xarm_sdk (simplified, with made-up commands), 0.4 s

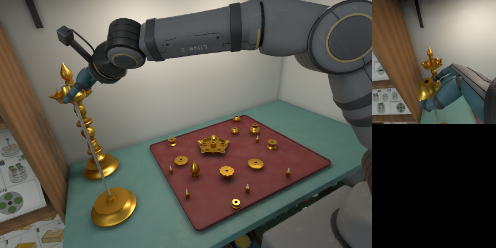R 496 475 1245, 25 77 -58, 95 -31 -1, 35, tips 13 5 105, 12 68 105, 5 37 53. Base. Camera -24 417 1378, 82 -33 -47, -42 -90 -10
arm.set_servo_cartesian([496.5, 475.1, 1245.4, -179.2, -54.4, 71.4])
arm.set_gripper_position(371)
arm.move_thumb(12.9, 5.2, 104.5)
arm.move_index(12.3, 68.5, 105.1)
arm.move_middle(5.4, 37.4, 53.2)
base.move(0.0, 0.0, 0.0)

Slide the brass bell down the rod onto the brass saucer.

arm.set_servo_cartesian([497.7, 477.6, 1243.4, -179.8, -54.7, 71.8])
arm.set_gripper_position(213)
arm.move_thumb(14.8, 22.4, 103.5)
arm.move_index(14.1, 51.1, 102.4)
arm.move_middle(5.5, 37.5, 53.2)
base.move(0.2, 0.0, 0.0)
